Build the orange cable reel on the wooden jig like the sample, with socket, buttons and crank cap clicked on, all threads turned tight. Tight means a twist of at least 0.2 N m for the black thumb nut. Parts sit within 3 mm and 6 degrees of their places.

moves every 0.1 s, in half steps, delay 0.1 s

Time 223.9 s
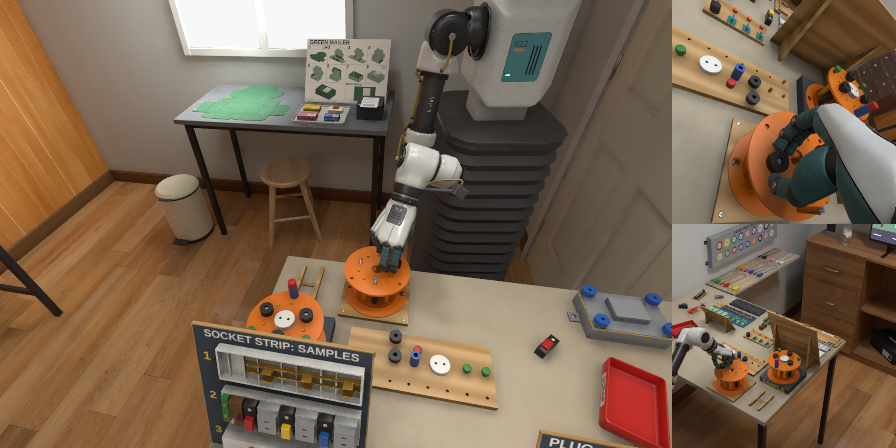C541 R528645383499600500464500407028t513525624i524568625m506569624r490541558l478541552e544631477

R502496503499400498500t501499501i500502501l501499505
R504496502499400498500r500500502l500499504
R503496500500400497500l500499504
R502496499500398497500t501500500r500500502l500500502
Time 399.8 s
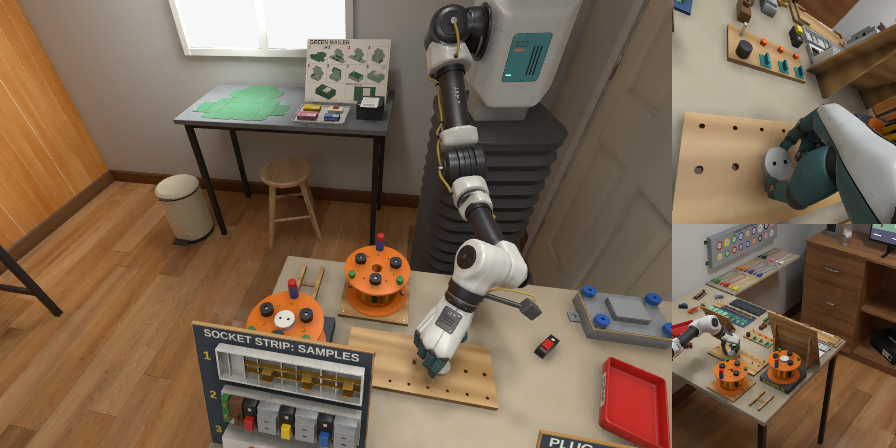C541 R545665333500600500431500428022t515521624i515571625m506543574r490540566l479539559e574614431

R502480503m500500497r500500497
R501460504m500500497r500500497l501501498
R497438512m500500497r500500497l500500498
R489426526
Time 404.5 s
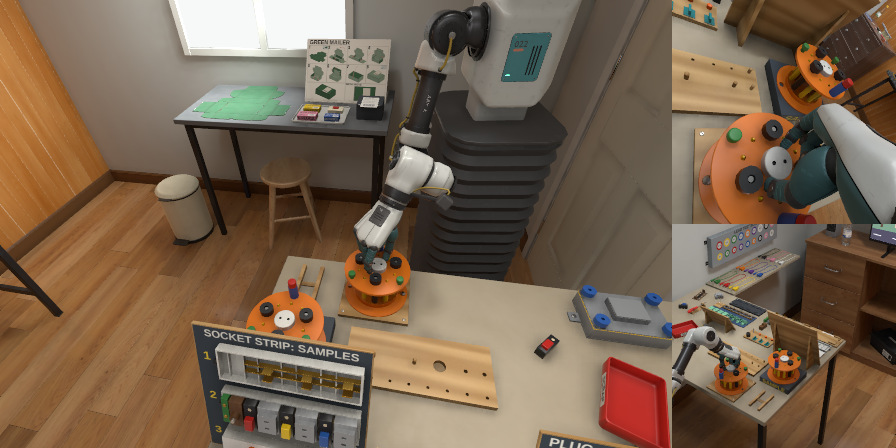C541 R518643382500600500427500431026t515518625i515575625m506545563r490543556l478542551e549631469

R474488479t500498500i500502500m500499507r500499505l500499504
R471496475m500500506r500499504l500499503
R482502483m500500505l501499505
R495506494r500500502
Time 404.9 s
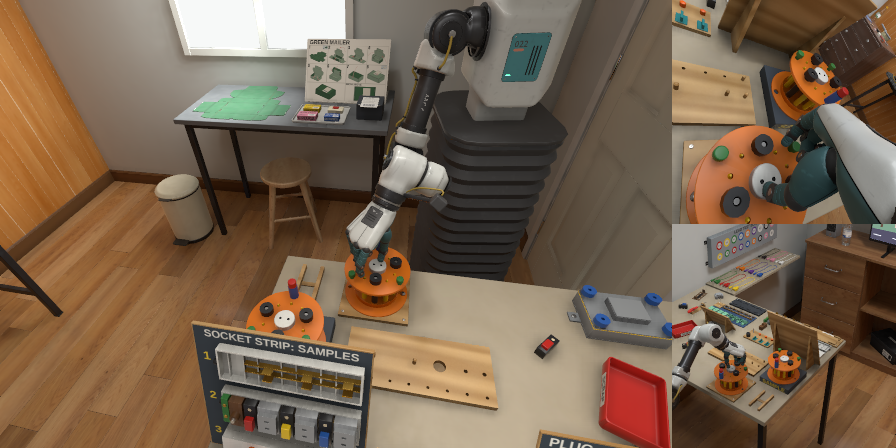C541 R513642377500600500427500431031t515515625i515578626m506544571r490541561l478540555e544629465

R503510500t500501500m500500502r500500502l501500504
R504516502r500500502l500500502
R502524503r500500502
R501530502r500500502
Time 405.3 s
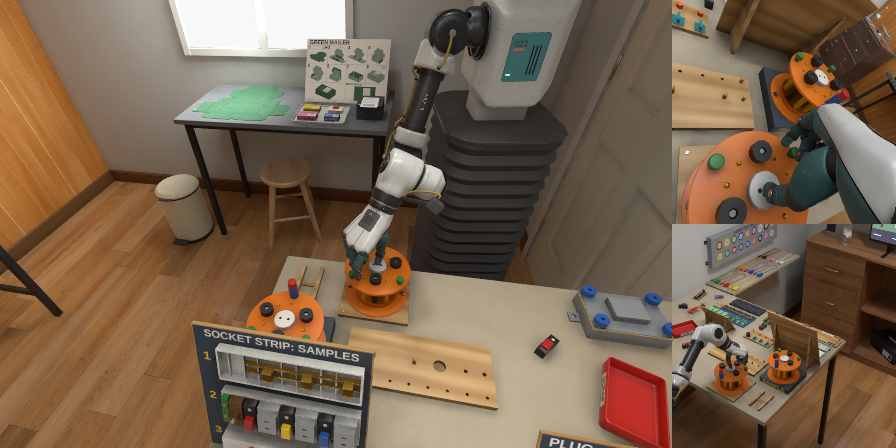C541 R513643377500600499427500431031t514515625i515578626m506544574r490541564l479539559e544629465

R501536502t501502500
R501540502
R502540503r500500501
R502542503t502503500
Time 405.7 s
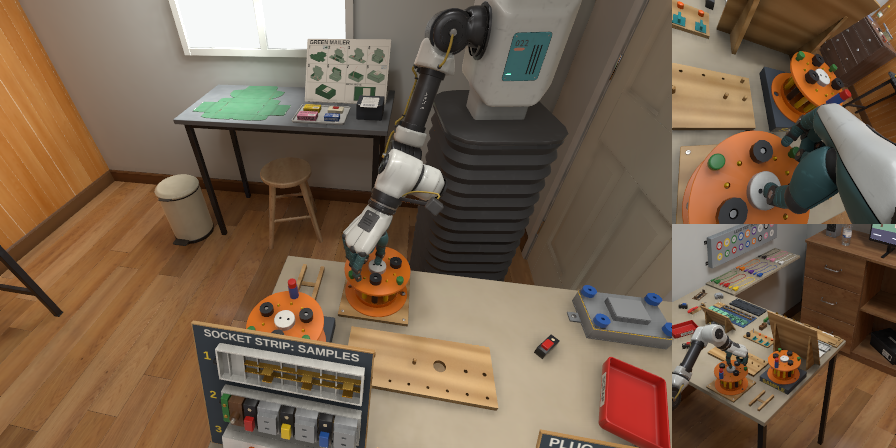C541 R513643377501600499427500431032t514514624i515578626m506544574r490541565l479539560e543628465

Rt502504501
hold
hold
R504526505t503505501
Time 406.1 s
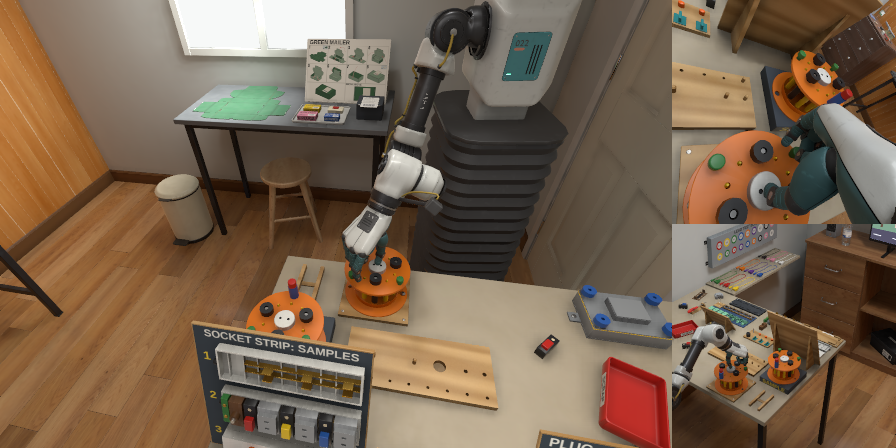C541 R513643377502600500427501431032t514514624i515578626m506544574r490541566l479539560e543628465

R504512505t503506501
R502500503499502506500
R505490504t502505501
R519488515
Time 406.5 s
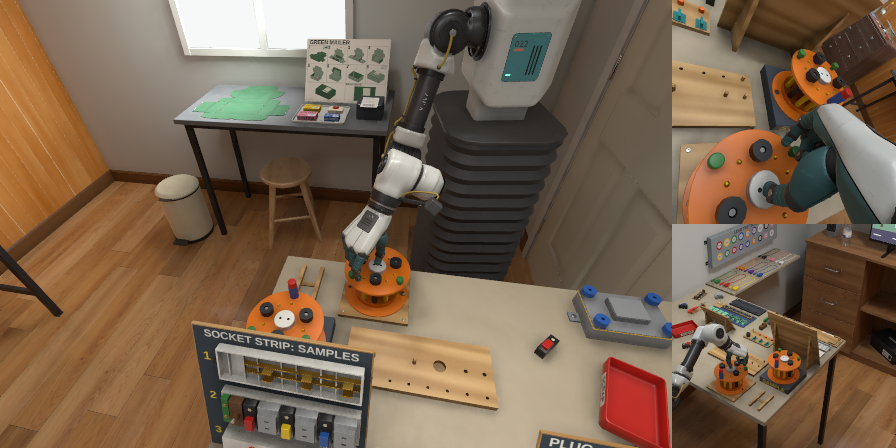C541 R513643377502600501427502432029t516517625i515578626m506544574r490541566l479539560e544629465

R533492527t500499500
R533498527t499497500
R522502519t499497499
R510508510
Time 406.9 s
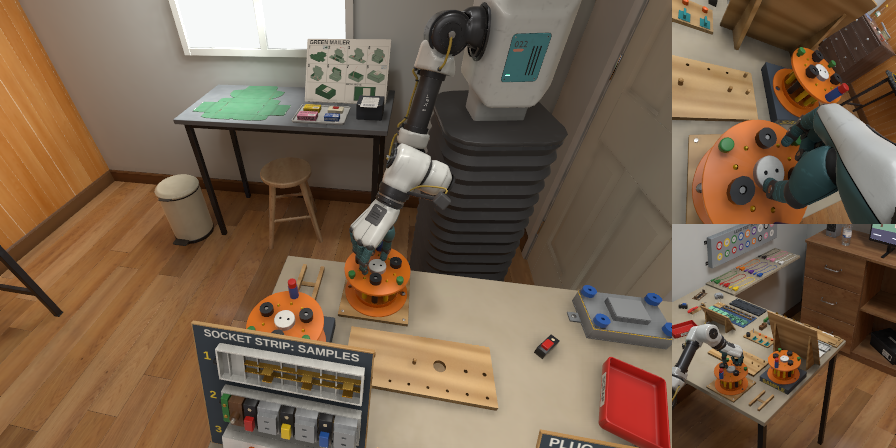C541 R518642382500600500427500432028t516517625i515578626m506544574r490541566l479539560e549631469

R504510502t499499500
R503512500
R503510500
hold
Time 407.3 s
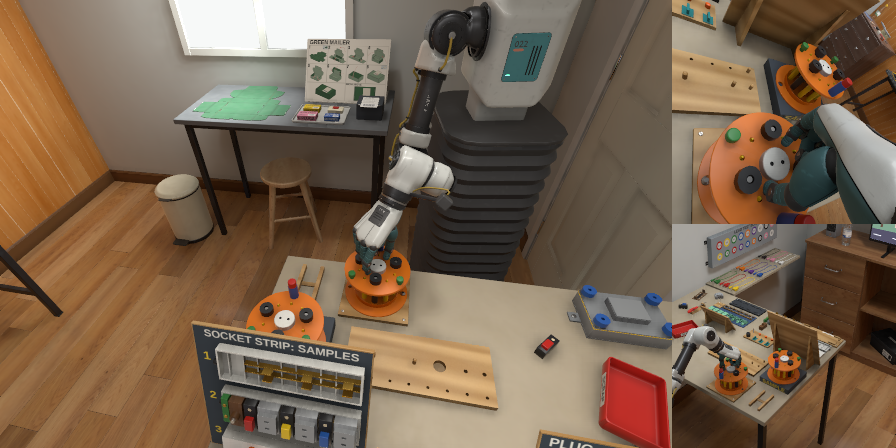C541 R518645382500600500427500432030t515516625i515578626m506544574r490541566l479539560e550632470

hold
hold
R501500502t500504500i500496500
Rt500506500i500495500
R503500500t500506500i500495500
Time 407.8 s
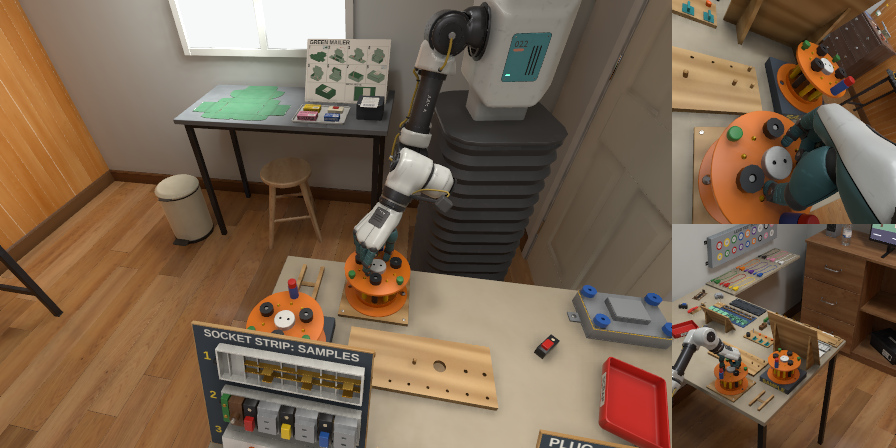C541 R518645382500600500427500432027t515518625i515576626m506544574r490541566l479539560e550632470

R503500500t500505500i500494500
Rt500505500i500494500
Rt500500499i500497500
R503498500t501506499i501495499
R501494502t501510498i501491498m500500497r500500497l500501498
R503492500t501514497i501488497l501500497
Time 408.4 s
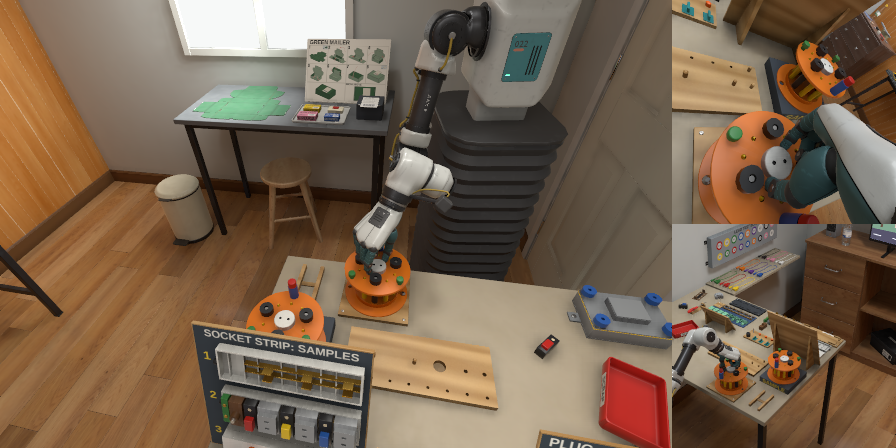C541 R518645382500600500427500432022t515521625i515572626m506544574r490541566l479539559e550632470

R502490499m500500497r500500497l501500497
Ri501488497m500500497r500500497l501501498
Rm500500497r500500497l500500498
Rm500500497r500500497l500500498
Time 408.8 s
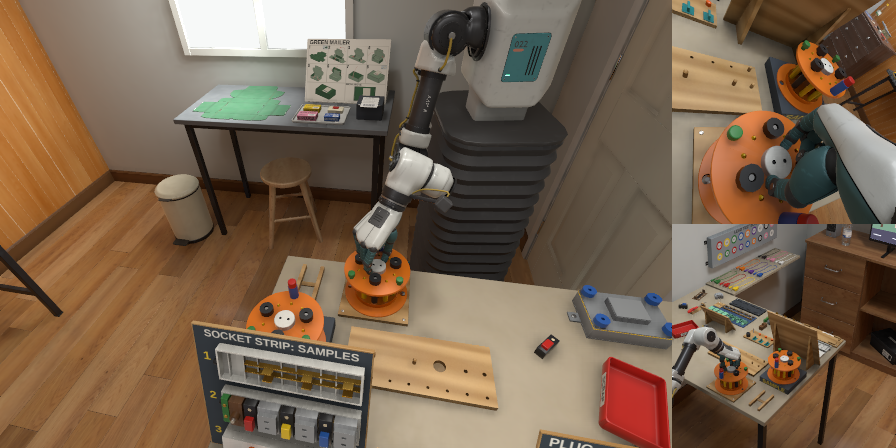C541 R518645382500600500427500432020t515522624i515572625m506544569r490541562l479540556e550632470

hold
Rt500509498i501491498m500500498l500500499
R503496500t500503500i500497500m500500501r500500501
Rt500499500i500501500l500500501
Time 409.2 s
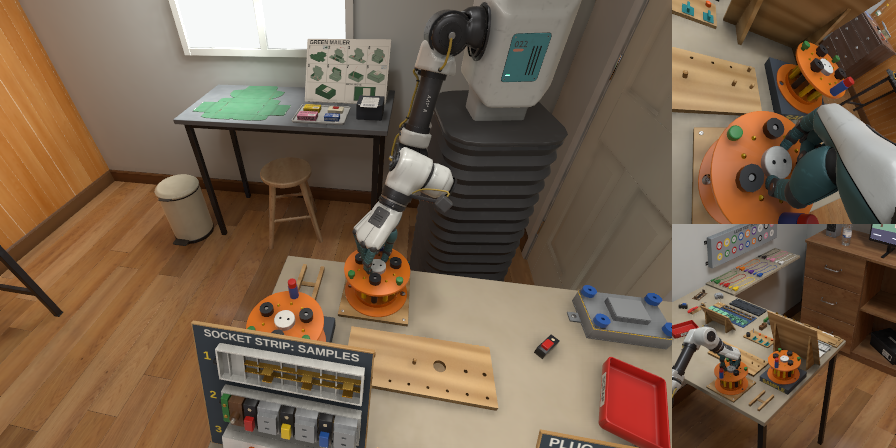C541 R518645382500600500427500432021t515522624i514572625m506544567r490540560l479540554e550632470

R502498503t500497500i500503500
Rt500496500i500505500
Rt500495500i500505500m500500503r500500502l500500502
Ri500503500m500500504l500500503
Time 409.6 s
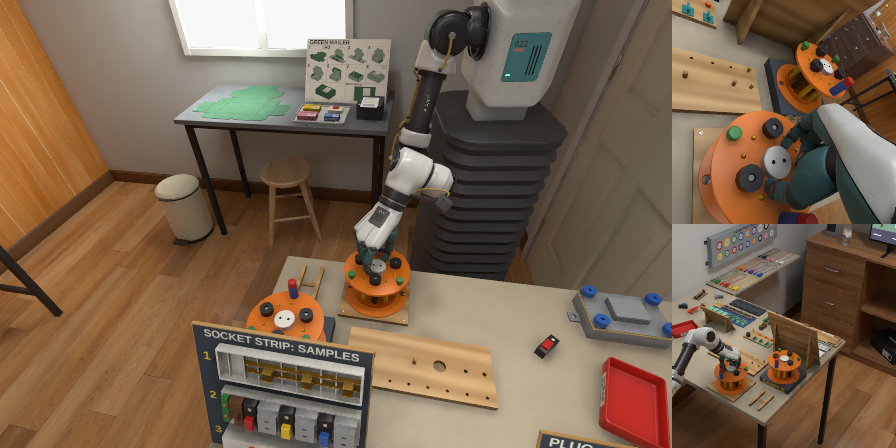C541 R518645382500600500427500432028t515517625i514577625m506544569r490540561l478540555e549632470

Rt500498500m500500504r500500502
Rm500500503r500500502
R503488500i501500500r500500502l500500502
R503470500r500500502
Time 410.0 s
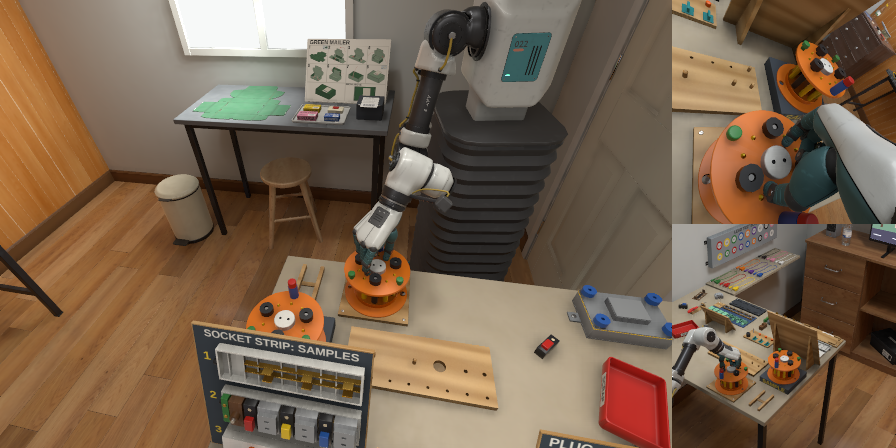C541 R518645382500600500427500432031t515515625i515578625m506543573r490540564l478540558e549632470

R504450499m500500501r500500502
R506436501
R513428498
R526426495
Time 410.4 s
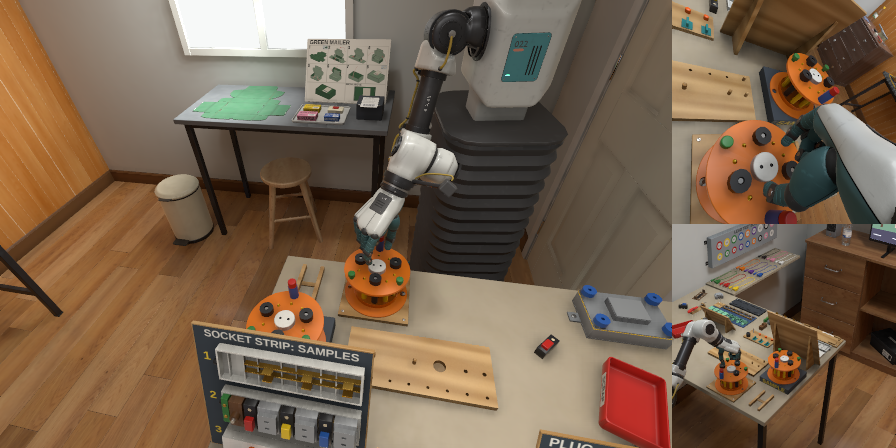C541 R519633382500600500427500432031t515515625i515578625m506543574r490540566l478540559e549630463

R541432491
R553446487
R554458489
R548470491
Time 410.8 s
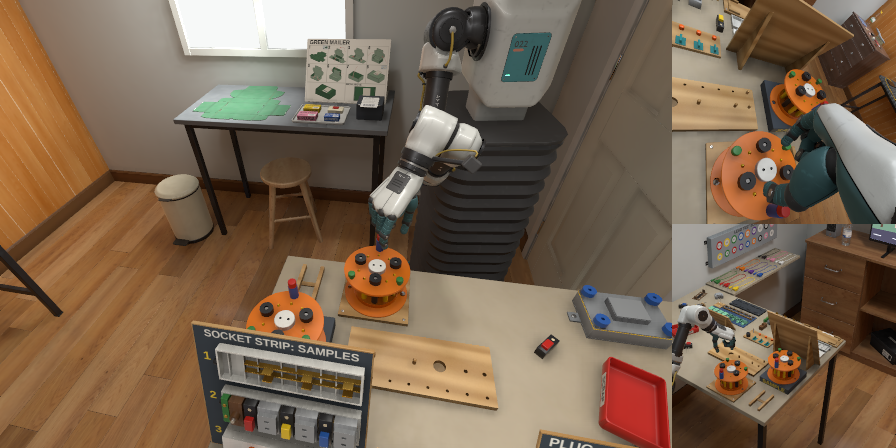C541 R529621380500600500427500432031t515515625i515578625m506543574r490540566l478540559e562628452

R532480496
R514490499
R503496500
hold
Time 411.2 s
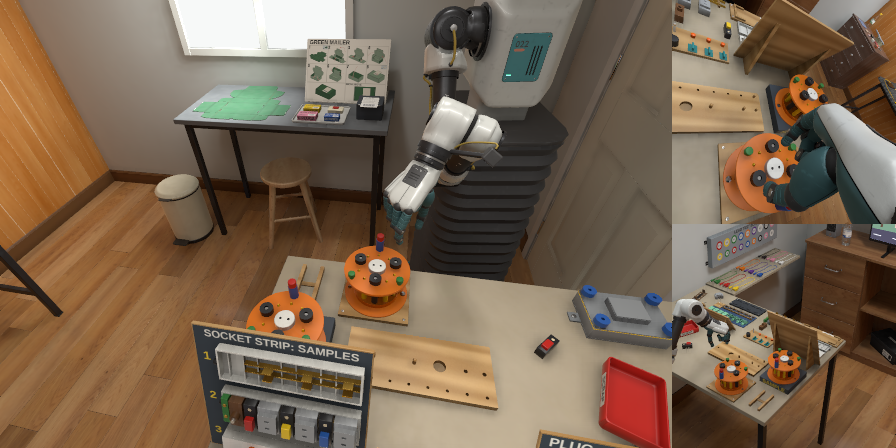C541 R533619379500600500427500432031t515515625i515578625m506543574r490540566l478540559e568626449

hold
hold
hold
hold
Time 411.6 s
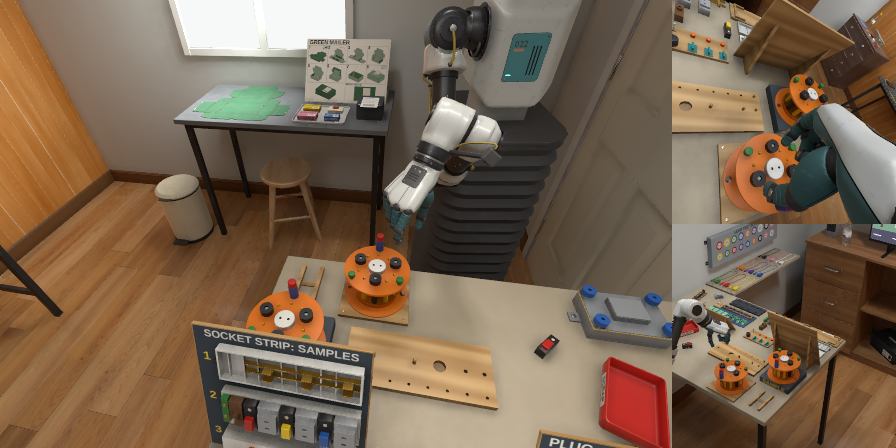C541 R533619379500600500427500432031t515515625i515578625m506543574r490540566l478540559e568626449

hold
hold
hold
hold
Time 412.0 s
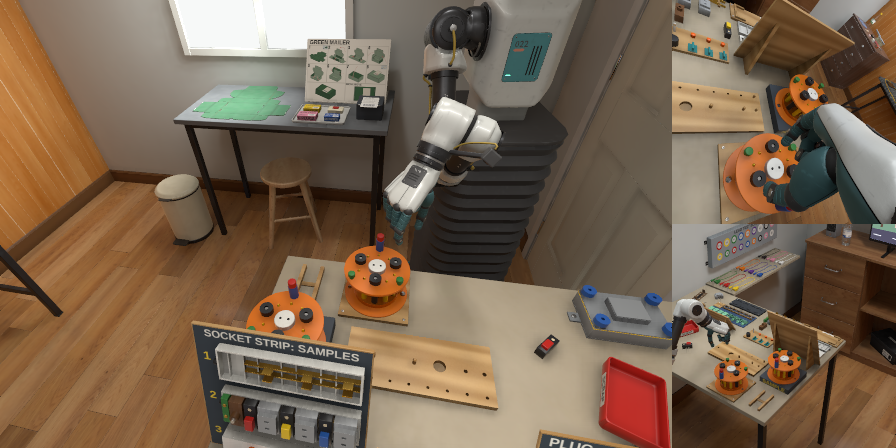C541 R533619379500600500427500432031t515515625i515578625m506543574r490540566l478540559e568626449

done
